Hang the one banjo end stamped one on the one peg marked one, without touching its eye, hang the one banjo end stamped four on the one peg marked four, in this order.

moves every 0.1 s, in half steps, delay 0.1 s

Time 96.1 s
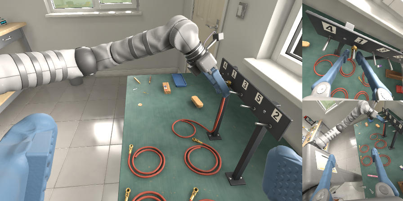C536 R507519268476553581595529509124e549562201 L567581378565576492518475405023e445556391

L436488498500502500500e448514531
L411486502500504500500
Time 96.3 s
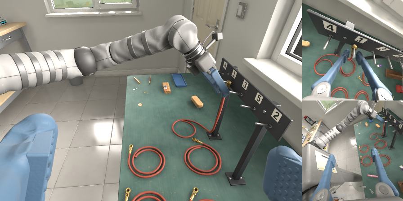C536 R507519268476553581595529509124e549563201 L564580378565576492518475405023e441557393

L411500509500512500500
L431526523500526500500
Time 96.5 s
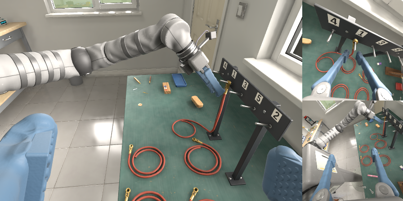C536 R507519268476553581595529509124e549563201 L559579378565576492517475405023e438558395

L458558532503538501500
L481578534504546500500
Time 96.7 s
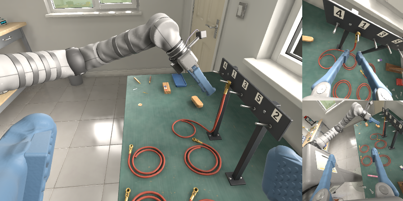C536 R507519268476553581595529509124e549563201 L551581380564576487510475404023e430561399

L491588527507548496500
L496594515509548495500
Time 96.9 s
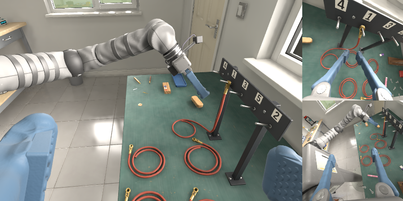C536 R507519268476553581595529509124e549562201 L549588383562576480497477403023e429563399

L498600505511546495500
L502600499513546495500
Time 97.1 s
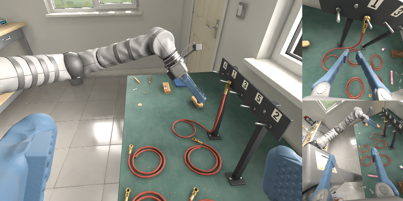C536 R507519268476553581595529509124e549562201 L549595384560576473484479404023e429565398

L502602495515546495500
L504600496516546492500
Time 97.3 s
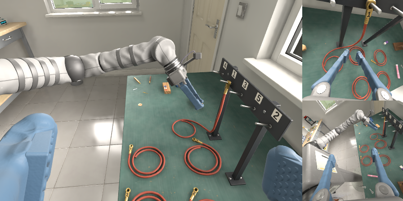C536 R507519268476553581595529509124e549562201 L549602384558576470474482405023e429567397

L507598496516546492500
L510596502518544491500
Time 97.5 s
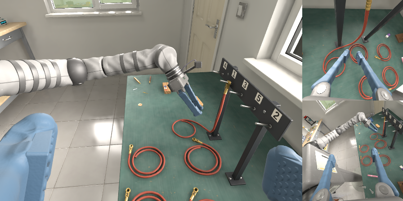C536 R507519268476553581595529509124e549562201 L550610383555576466461487409023e431569395

L514590502518540491500
L517586503513532491500
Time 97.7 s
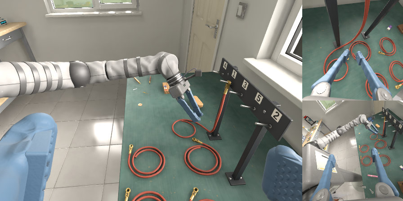C536 R507519268476553581595529509124e549562201 L550618383552577462450491414023e434570393

L521584496510522493500
L522584491
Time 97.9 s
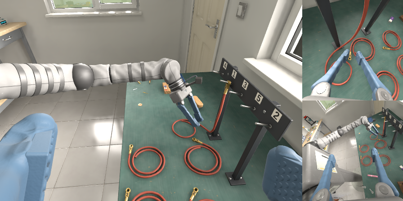C536 R507519268476553581595529509124e549562201 L552627384549577460439497420023e440572389

L521578485504506498500
L520568486
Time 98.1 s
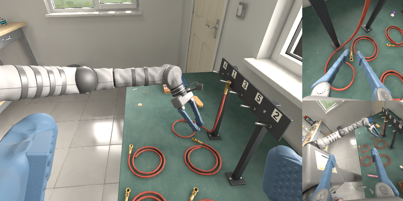C536 R507519268476553581595529509124e549562201 L554633383549577459437499423023e443574385

L515548490
L508528494
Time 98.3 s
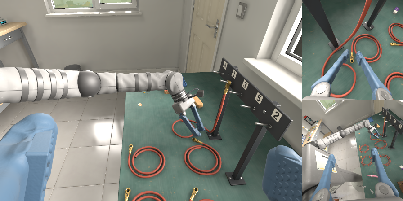C536 R507519268476553581595529509124e549562201 L555638382549577459436499423023e444575384

L504512498
hold
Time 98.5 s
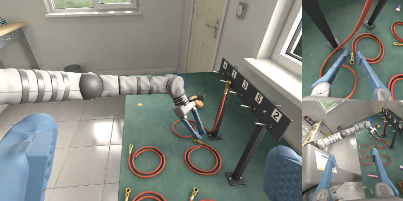C536 R507519268476553581595529509124e549562201 L556641381549577459436499423023e446576382

hold
hold
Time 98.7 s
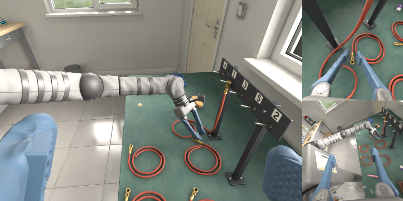C536 R507519268476553581595529509124e549562201 L556641381549577459436500423023e446576382

L499506498500494500500
L500512496500486500500
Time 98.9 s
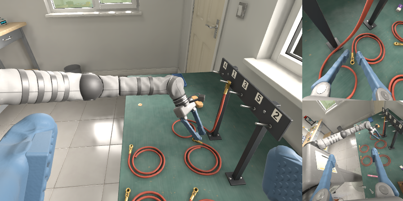C536 R507519268476553581595529509124e549562201 L556641381549577460437500423023e446576382

L500518496500482500500
L500522496502480499500
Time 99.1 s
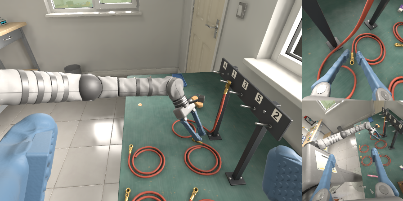C536 R507519268476553581595529509124e549562201 L556643380551577462441500420023e444578382

L501522497500484500500
L498524496
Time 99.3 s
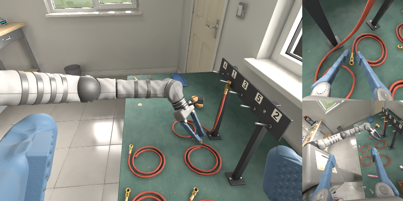C536 R507519268476553581595529509124e549562201 L556645380553577465445500417023e442580383

L499522498
L500520500
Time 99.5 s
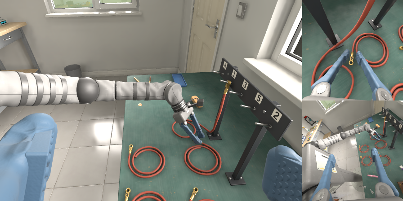C536 R507519268476553581595529509124e549562201 L556647380553577466446500416023e442581382

L500514500
hold
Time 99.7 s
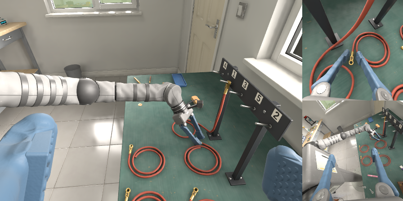C536 R507519268476553581595529509124e549562201 L556648380553577466446500416023e442581382

hold
L500502500
hold
hold
L500502500500500500477
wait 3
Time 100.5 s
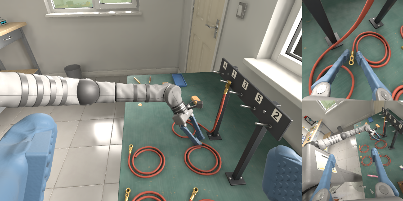C536 R507519268476553581595529509124e549562201 L556648380553577466446500416023e442581382

hold
hold
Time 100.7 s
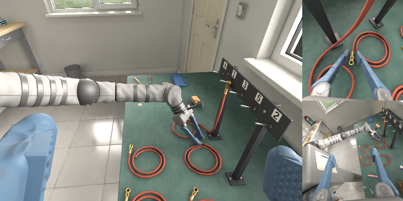C536 R507519268476553581595529509124e549562201 L556648380553577466446500416012e442581381

hold
hold
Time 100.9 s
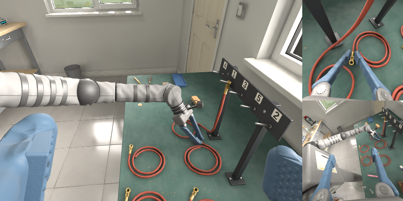C536 R507519268476553581595529509124e549562201 L556648380553577466446499416010e442581381

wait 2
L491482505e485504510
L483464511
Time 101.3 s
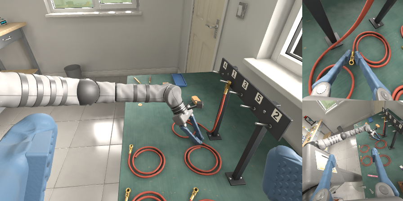C536 R507519268476553581595529509124e549562201 L556648380553577466446500416010e442582381

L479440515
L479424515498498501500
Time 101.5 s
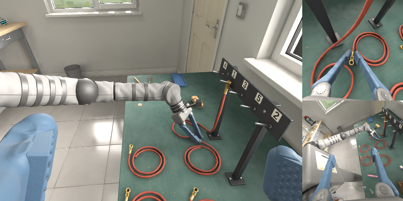C536 R507519268476553581595529509124e549562201 L554644381554577466447500415010e439581384

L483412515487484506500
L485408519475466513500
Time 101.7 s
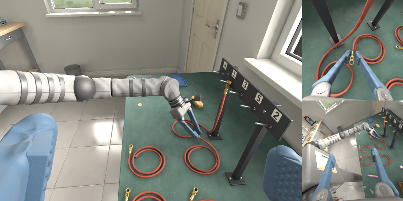C536 R507519268476553581595529509124e549563201 L553637382554577466448498414012e436579387

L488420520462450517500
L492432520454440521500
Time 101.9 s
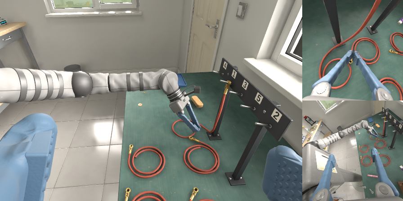C536 R507519268476553581595529509124e549563201 L551630384555576466460488409000e434577390

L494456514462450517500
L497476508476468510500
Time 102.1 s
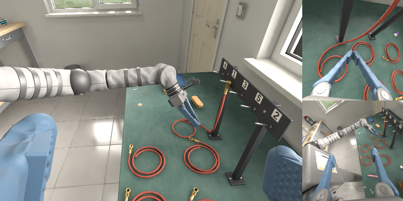C536 R507519268476553581595529509124e549563201 L551626385556575466473477406000e433576391

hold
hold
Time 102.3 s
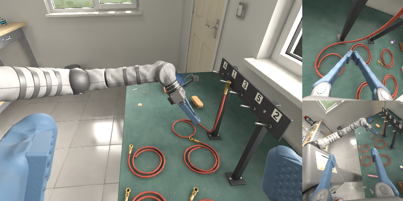C536 R507519268476553581595529509124e549563201 L551624386557575466482471406000e432576392

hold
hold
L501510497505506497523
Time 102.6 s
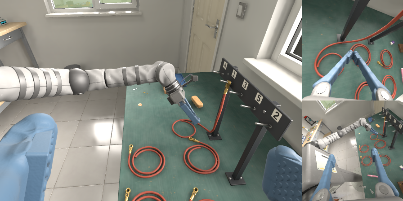C536 R507519268476553581595529509124e549562201 L551624386557575466483470406000e431576392

L502522495511512495500
L504536489517520494500
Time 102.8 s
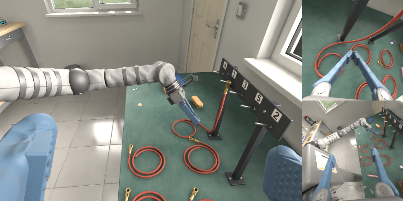C536 R507519268476553581595529509124e549562201 L551626386557575466480472406000e432577391

L504544487521526492500
L505548484522530491500
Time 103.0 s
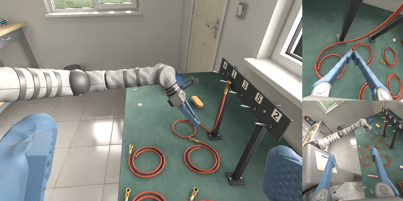C536 R507519268476553581595529509124e549562201 L551629385556575466473478406008e432578390

L505552484524530490500
L505550484523530488500
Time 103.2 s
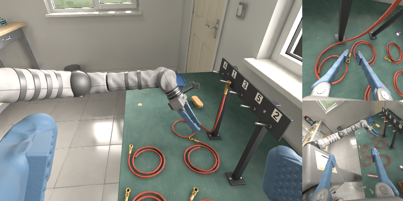C536 R507519268476553581595529509124e549562201 L551632384556576466467483407023e433578390

L505550484523528488500
L503542487520524490500
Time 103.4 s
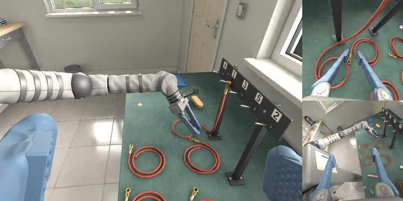C536 R507519268476553581595529509124e549562201 L552636382555576467459490409023e434579389

L504532491517520494500
L502520495
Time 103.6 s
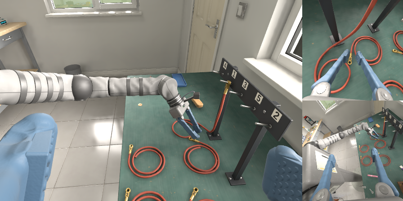C536 R507519268476553581595529509124e549562201 L552640381555577467452497412023e435580387

hold
hold
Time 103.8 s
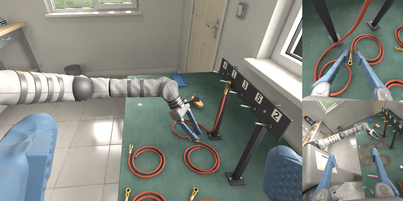C536 R507519268476553581595529509124e549562201 L552641381554577468449500414023e435581387

L500500500
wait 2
L500510504500494500500
L501522506500490500500
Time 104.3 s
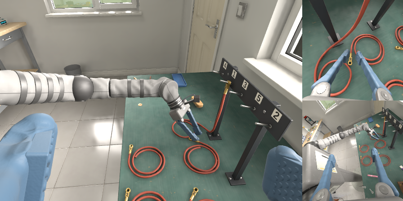C536 R507519268476553581595529509124e549562201 L552641381554578468449500414023e435581387

L499530507500490500500
L500530504500492500500
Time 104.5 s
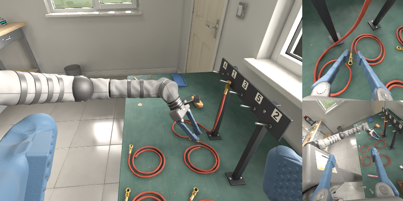C536 R507519268476553581595529509124e549562201 L552643381555578469451500413023e435581386

L499528503
L501524502
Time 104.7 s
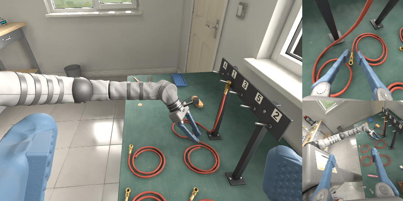C536 R507519268476553581595529509124e549562201 L553645382556577470453500412023e435583386

L501516502
hold
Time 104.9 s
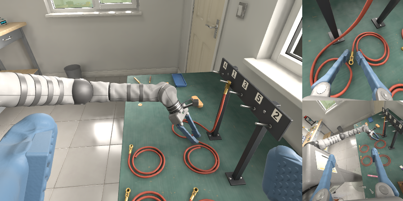C536 R507519268476553581595529509124e549562201 L552648382556578471454500411023e435584385

hold
hold
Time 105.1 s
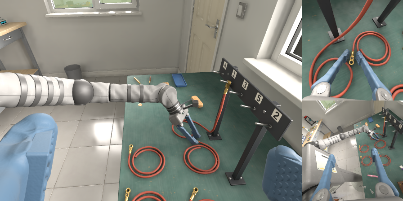C536 R507519268476553581595529509124e549562201 L553648382556577471454500411023e435584385

L499502498500500500477
hold
hold
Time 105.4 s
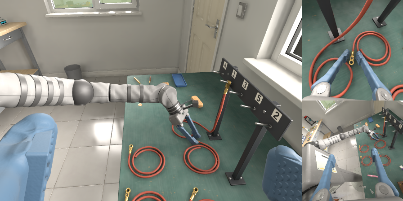C536 R507519268476553581595529509124e549562201 L553648382556577471454500411019e435584385

L500500500
hold
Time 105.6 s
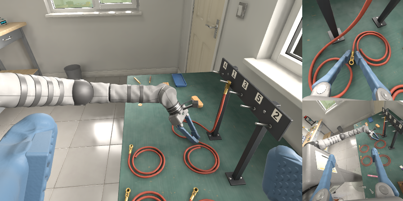C536 R507519268476553581595529509124e549562201 L552648382556577471454500411010e435584385

hold
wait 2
L498480501
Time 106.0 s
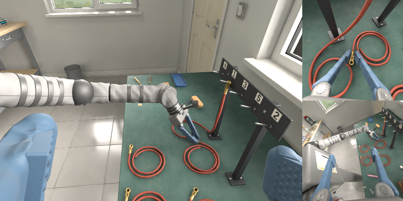C536 R507519268476553581595529509124e549562201 L553648382556577471454500411010e435584385

L496456502
L496426502500498500500
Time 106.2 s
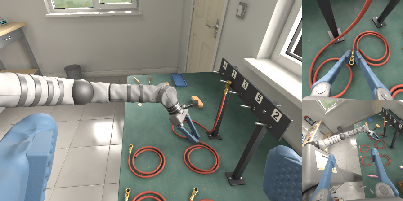C536 R507519268476553581595529509124e549562201 L552647382556577471454500411010e435584385

L496410504495492503500
L495412503482474509500
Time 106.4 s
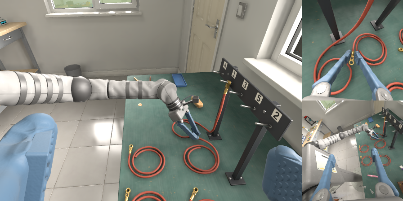C536 R507519268476553581595529509124e549562201 L552639382556577471455500411010e433581388

L493424508470456515500
L490442507460440522500e487492513
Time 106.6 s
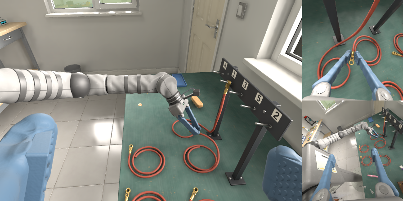C536 R507519268476553581595529509124e549562201 L552632382557577472465492407010e432578390

L491454509456432524500
L491462509456430524500
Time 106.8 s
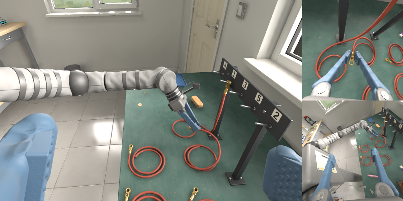C536 R507519268476553581595529509124e549563201 L551629383557578473478482404010e431578391

L494464510458428523500
L494464510458426523500
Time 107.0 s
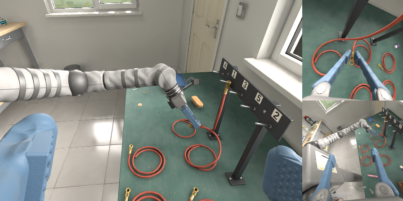C536 R507519268476553581595529509124e549562201 L550625384557578475504466406010e430578392

L495464512460426522500
L496462511460426522500
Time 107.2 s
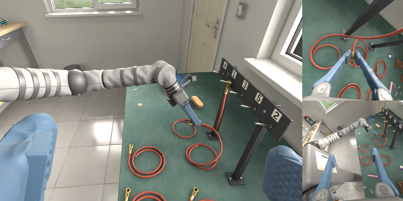C536 R507519268476553581595529509124e549562201 L550623385557579477521459411010e430578392

L497460513462424522500
L498458514461424520500
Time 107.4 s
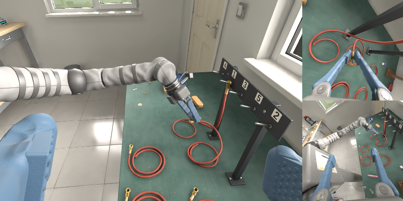C536 R507519268476553581595529509124e549562201 L549619386556580480546450426010e430577392

L500456513462422519500
L501454515462422519500
